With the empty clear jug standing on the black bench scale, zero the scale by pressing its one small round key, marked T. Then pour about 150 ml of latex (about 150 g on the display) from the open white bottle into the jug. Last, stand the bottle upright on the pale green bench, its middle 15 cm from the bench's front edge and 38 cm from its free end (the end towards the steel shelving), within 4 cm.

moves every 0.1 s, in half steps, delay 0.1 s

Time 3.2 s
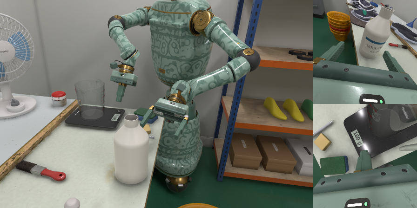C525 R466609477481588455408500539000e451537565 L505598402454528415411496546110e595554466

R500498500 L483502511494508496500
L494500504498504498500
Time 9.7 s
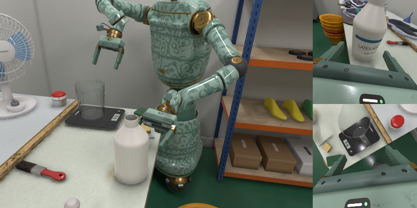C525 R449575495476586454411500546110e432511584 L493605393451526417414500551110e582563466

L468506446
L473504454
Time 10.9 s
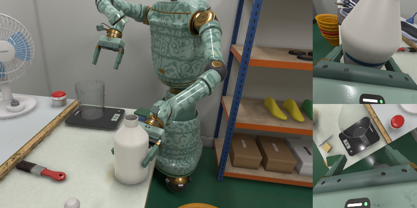C525 R449575495476586454411500546110e432511584 L484608379451525417414500551098e564567465

hold
hold
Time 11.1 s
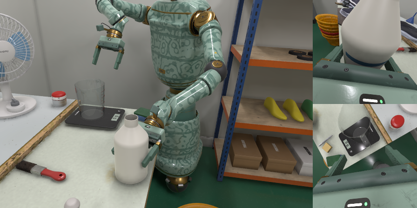C525 R449575495476586454411500546110e432511584 L484608379451525417414500551096e565567465

L500498500
L500496500500500500493
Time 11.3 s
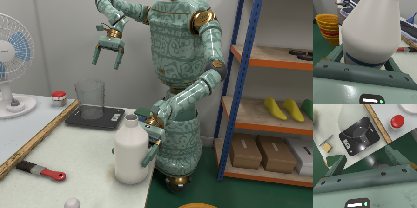C525 R449575495476586454411500546110e432511584 L484608379451525417414500551096e565567465

L500488500500500500504
L500478500
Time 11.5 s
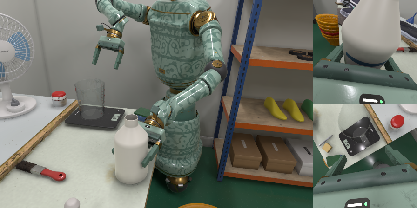C525 R449575495476586454411500546110e432511584 L484608379451526417414500551095e565567465

L500460500
L502450502
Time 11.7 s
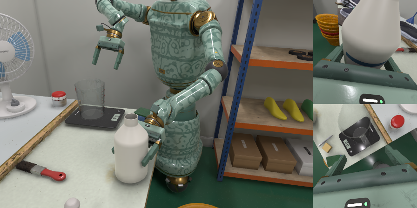C525 R449575494476586454411500546110e432511584 L484606378451526417414500551095e565566465

L502450502
L502460500
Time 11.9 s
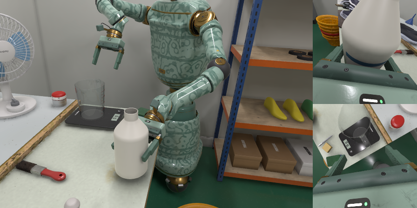C525 R449575494476586454411500546110e432511584 L484601379451526417414500551095e567563464

L500476500
hold
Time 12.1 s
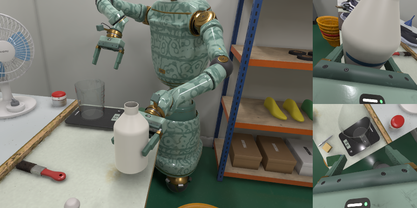C525 R449575494476586454411500546110e432511584 L484597378451526417414500551095e569561463

hold
hold
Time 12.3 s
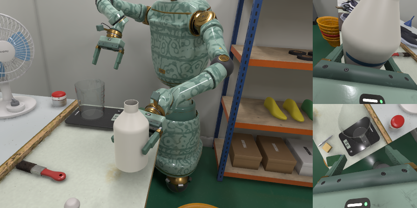C525 R449575494476586454411500546110e432511584 L484596378451526417414500551095e569560462

L489488515494504496500
L478476530489508493500
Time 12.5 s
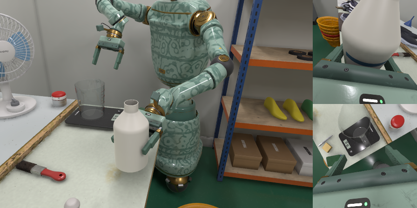C525 R449575494476586454411500546110e432511584 L484596378451526417414500551095e569560463

L465466546483514487500
L456458555477518484500
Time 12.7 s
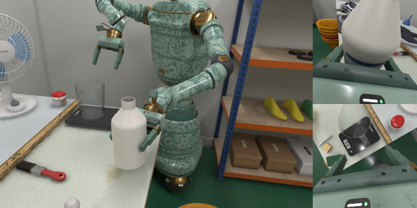C525 R449575494476586454411500546110e432511584 L482595381449524417416504553095e569560462

L450458560475518482500
L452460559475518480500
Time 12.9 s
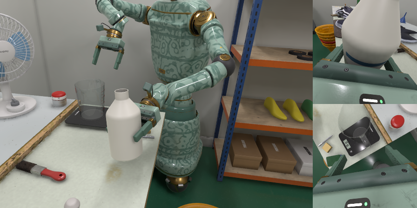C525 R449575494476586454411500546110e432511584 L477591387445521419420514558095e570559462

L454464559475520480500
L456466555475520482500
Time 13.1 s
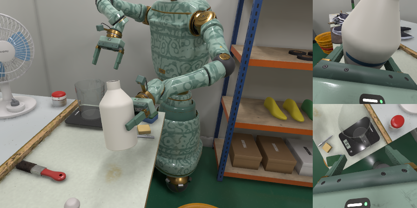C525 R448575494476586454411500546110e432511584 L472587393442518421425525561095e570559462

L456470555475520482500
L456474553475520482500e490486495
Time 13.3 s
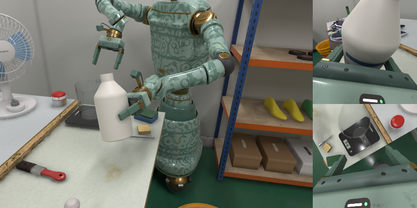C525 R449575494476586454411500546110e432511584 L467584399437515424432536563095e569558461

L459476551475520482500
L461478551475520482500
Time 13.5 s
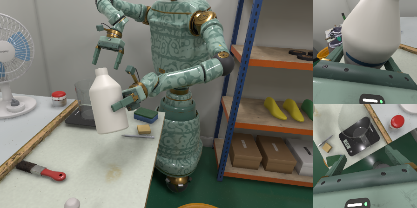C525 R449575494476586454411500546110e432511584 L462581405433512427439547564095e568557461

L463484549475520480500
L463486547475520480500
